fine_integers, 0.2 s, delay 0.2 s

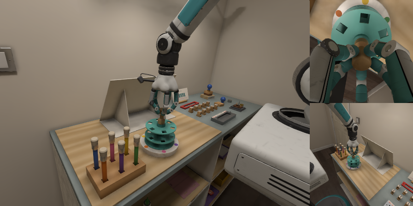R 470 44 179, 0 0 -100, -34 -94 0, 23, tips 0 -19 145, 19 -6 146, 12 16 146, -11 16 146, -18 -6 146. Base. Camera 111 480 420, 64 -69 -35, -71 -70 8
46983,4423,17871,30900,-5483,-31,2340,0,-1949,14533,1879,-603,14591,1172,1610,14567,-1148,1601,14559,-1845,-594,14566,0,0,0

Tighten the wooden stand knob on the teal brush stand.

47021,4458,17984,26689,-16566,24,889,0,-581,13754,-227,240,13205,-172,-122,13277,79,-91,13357,247,-82,13268,-7,-5,0
